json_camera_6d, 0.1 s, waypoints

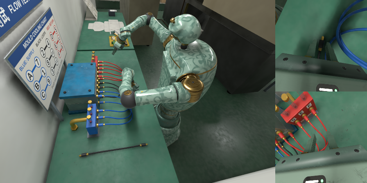R -199 -337 1074, -52 47 71, 26 -70 66, 34. L -38 66 962, 14 91 39, -90 28 -34, 29. Base. Camera 790, 9 -67 -74
{"right": {"position": [-0.199, -0.337, 1.074], "rotation": [-0.809, -0.535, -0.243, 0.265, -0.700, 0.663], "gripper": 0.034}, "left": {"position": [-0.038, 0.066, 0.962], "rotation": [0.421, 0.299, -0.856, -0.897, 0.280, -0.343], "gripper": 0.029}, "base": [0.000, 0.000, 0.000]}

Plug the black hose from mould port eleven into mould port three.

{"right": {"position": [-0.199, -0.337, 1.075], "rotation": [-0.809, -0.535, -0.243, 0.264, -0.700, 0.663], "gripper": 0.034}, "left": {"position": [-0.040, 0.077, 0.974], "rotation": [0.413, 0.301, -0.860, -0.902, 0.268, -0.340], "gripper": 0.029}, "base": [0.000, 0.000, 0.000]}
